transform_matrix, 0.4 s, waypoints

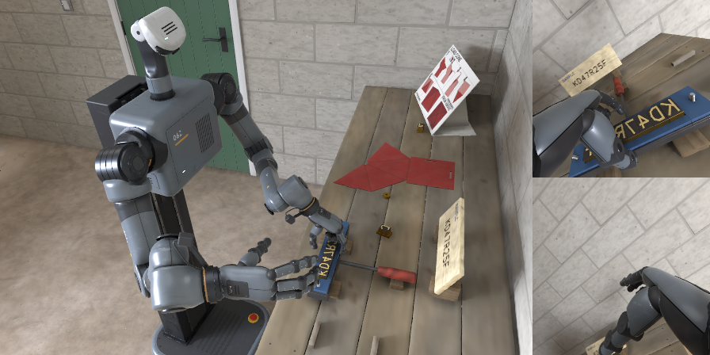R 560 -312 463, 29 94 -16, 95 -27 14, 96, tips 17 -13 122, 29 106 123, 6 107 125, -18 107 121. L 506 69 90, 3 -6 -100, -98 -22 -2, 46, tips 17 -4 123, 27 -89 124, 6 -44 75, -13 -40 67. Base. Camera 809 -801 1056, -40 69 -60, 89 45 -8
right matrix: -0.083 0.952 0.293 0.560 0.194 -0.273 0.942 -0.312 0.977 0.135 -0.162 0.463; gripper: 0.096; thumb: 0.017 -0.013 0.122; index: 0.029 0.106 0.123; middle: 0.006 0.107 0.125; ring: -0.018 0.107 0.121
left matrix: 0.214 -0.976 0.032 0.506 -0.974 -0.215 -0.064 0.069 0.069 -0.018 -0.997 0.090; gripper: 0.046; thumb: 0.017 -0.004 0.123; index: 0.027 -0.089 0.124; middle: 0.006 -0.044 0.075; ring: -0.013 -0.040 0.067
base: 0.000 0.000 0.000

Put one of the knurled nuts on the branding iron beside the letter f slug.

right matrix: -0.083 0.952 0.293 0.560 0.195 -0.273 0.942 -0.312 0.977 0.135 -0.163 0.463
left matrix: 0.129 -0.991 0.024 0.502 -0.990 -0.130 -0.052 0.120 0.055 -0.017 -0.998 0.144; middle: 0.006 -0.043 0.074
